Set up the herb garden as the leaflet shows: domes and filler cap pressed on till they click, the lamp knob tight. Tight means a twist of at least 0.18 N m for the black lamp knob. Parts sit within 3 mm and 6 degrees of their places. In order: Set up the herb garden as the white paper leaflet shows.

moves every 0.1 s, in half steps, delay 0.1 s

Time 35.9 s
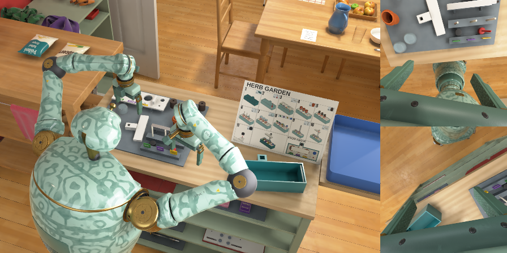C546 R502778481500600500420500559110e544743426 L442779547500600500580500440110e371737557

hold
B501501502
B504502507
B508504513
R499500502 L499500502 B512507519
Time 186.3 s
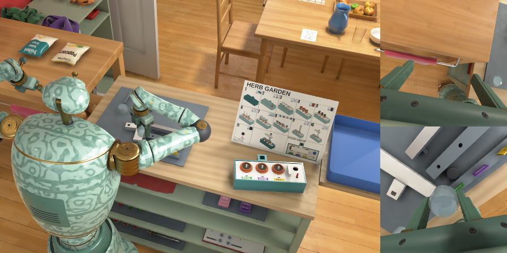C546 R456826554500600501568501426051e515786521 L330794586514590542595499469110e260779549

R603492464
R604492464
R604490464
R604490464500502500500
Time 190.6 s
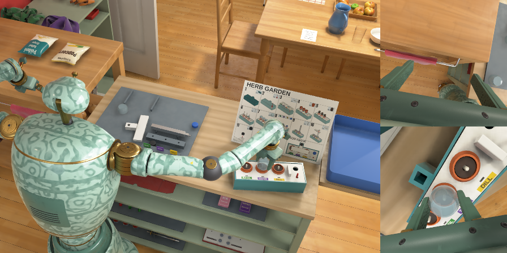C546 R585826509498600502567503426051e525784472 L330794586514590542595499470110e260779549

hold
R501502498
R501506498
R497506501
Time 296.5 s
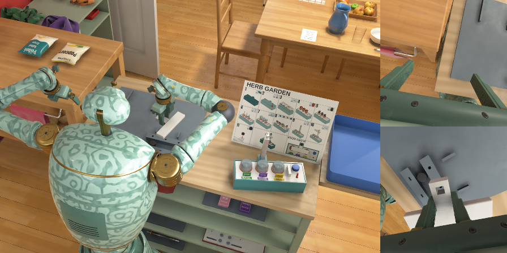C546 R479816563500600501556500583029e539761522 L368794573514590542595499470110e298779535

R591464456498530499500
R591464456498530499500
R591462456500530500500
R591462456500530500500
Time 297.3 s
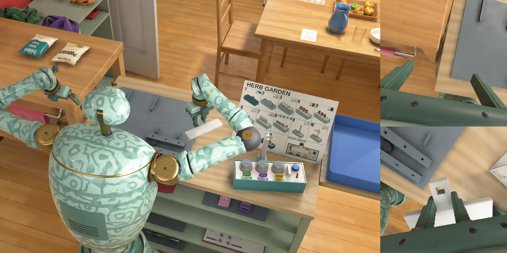C546 R518800544500600501587500550029e558761486 L368794573514590542595499470110e298779535

R593462457498530499500
R593462457498530499500
R591462456498532499500
R591462456499532497500
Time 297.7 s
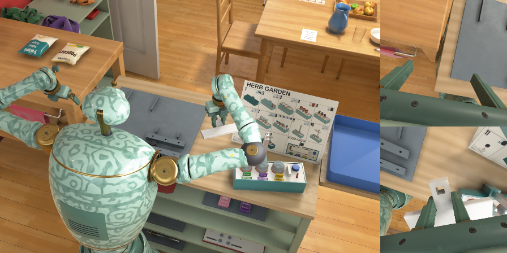C546 R538792535500600501596500529029e561763471 L368794573514590542595499470110e298779535

R592466458501530498500
R592470458500530500500
R582484461498528499500
R564504472499522497500
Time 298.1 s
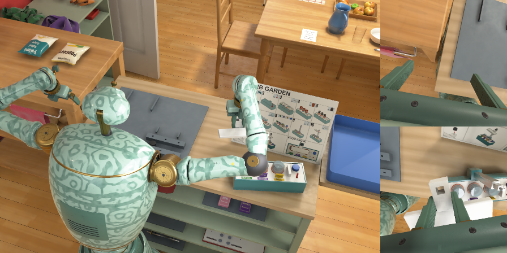C546 R558785526499600501600501507029e561764462 L368794573514590542595499470110e298779535

R542514484499514497500
hold
R505502498
hold
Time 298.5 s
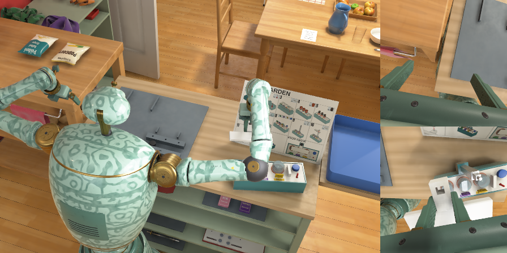C546 R567787522500600501600500496029e561767459 L368794573514590542595499470110e298779535

hold
hold
B500499500
B501492499
B503481498
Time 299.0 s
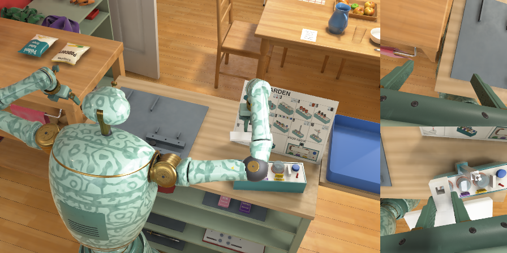C546 R567787522501600500600499496029e561767459 L368794573514590542595499470110e298779535

R505502498 B504475498
B504480498
hold
hold
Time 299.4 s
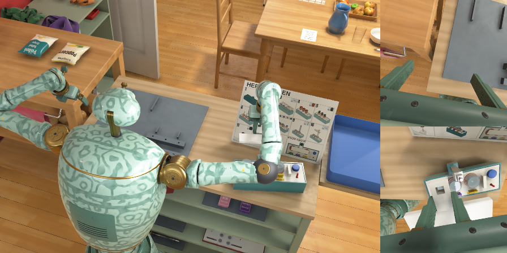C546 R577787519500600501600500495029e570767456 L379794572514590542595500469110e307779535

hold
hold
hold
hold
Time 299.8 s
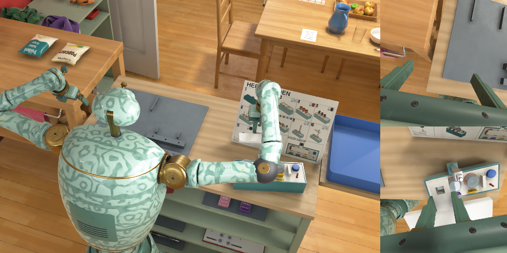C546 R577787520501600500600499495029e570767457 L378794572514590542595499469110e307779535

hold
hold
hold
R503506499
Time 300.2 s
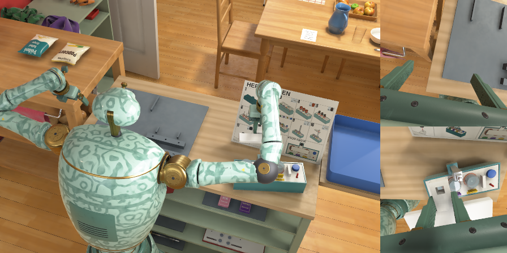C546 R576787520501600500600499495029e570767457 L378794572514590542595499469110e308779535

R503512497498498499500
R503512497
R501508498
hold
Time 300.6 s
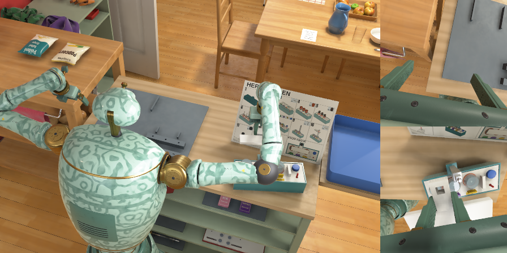C546 R577789519501600500600499496029e570768456 L378794572514590542595499469110e308779535

hold
hold
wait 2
R519500498501500503500
R538500498
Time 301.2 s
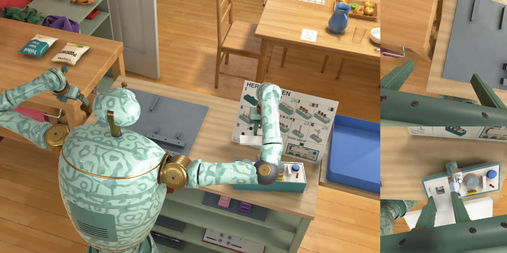C546 R577789519501600500600499496029e570768456 L378794572514590542595499469110e308779535

R544500496
R538500498501498498500
R521502498509498491500
R505510498516500483500
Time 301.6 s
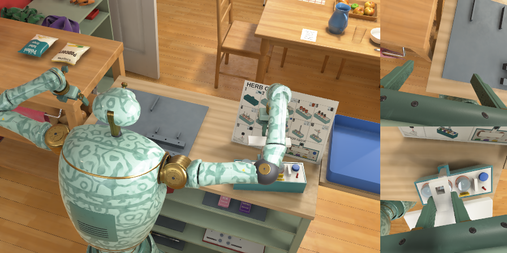C546 R586790519500600501600500497029e570768456 L378794572514590542595499469110e307779535

R498518495519500478500
R498522495518500480500
R497518497513500486500
R498510499508500493500
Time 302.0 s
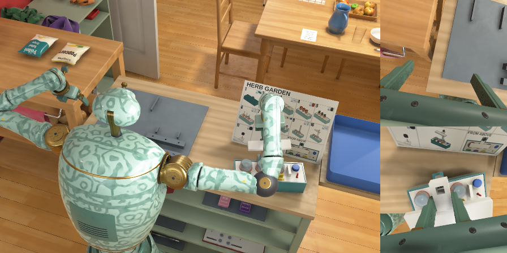C546 R586794518515598514599485496029e571778451 L378794572514590542595499469110e307779535

R505504504
R509500509
R506500505492500507500
R502500501486500516500e503476521
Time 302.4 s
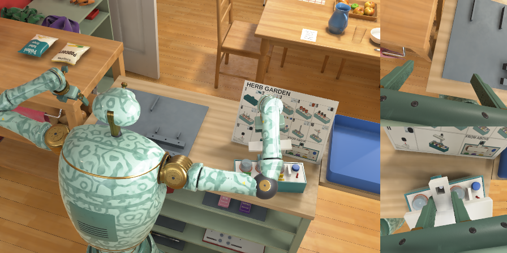C546 R587795519516597516599484496029e571780450 L378794572514590542595499469110e308779535

R498502499482500520500
R496502498482500520500e505476528
R496498498488500512500
R496500498496500505500
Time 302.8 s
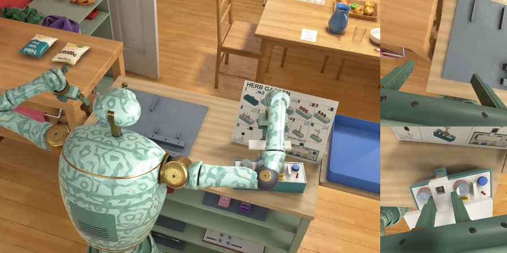C546 R587795519502600503600498497029e571774455 L378794572514590542595499469110e308779535

hold
hold
R499512497497500501500
R499524497496500505500
